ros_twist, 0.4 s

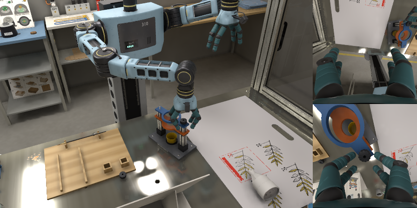R 582 -42 171, 0 0 -100, 42 91 0, 40, tips 19 -28 131, 19 28 131, -19 28 131, -19 -27 131. L 481 216 406, 0 0 -100, 0 -100 0, 112, tips 19 66 131, 19 -66 131, -19 -66 131, -19 66 131. Base. Camera 1202 -488 794, -73 38 -57, 49 87 -4

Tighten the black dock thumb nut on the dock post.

right_twist: {linear: {x: -0.004, y: 0.038, z: 0.006}, angular: {x: 0.02, y: -0.03, z: 2.05}}
right_gripper: {position: 0.039}
right_thumb: {thumb_x: 0.000, thumb_y: 0.000, thumb_z: 0.000}
right_index: {index_x: 0.000, index_y: 0.000, index_z: 0.000}
right_middle: {middle_x: 0.000, middle_y: 0.000, middle_z: 0.000}
right_ring: {ring_x: 0.000, ring_y: 0.000, ring_z: 0.000}
left_twist: {linear: {x: 0.000, y: 0.000, z: 0.000}, angular: {x: 0.00, y: 0.00, z: 0.00}}
left_gripper: {position: 0.112}
left_thumb: {thumb_x: 0.000, thumb_y: 0.000, thumb_z: 0.000}
left_index: {index_x: 0.000, index_y: 0.000, index_z: 0.000}
left_middle: {middle_x: 0.000, middle_y: 0.000, middle_z: 0.000}
left_ring: {ring_x: 0.000, ring_y: 0.000, ring_z: 0.000}
cmd_vel: {linear: {x: 0.000, y: 0.000}, angular: {z: 0.000}}
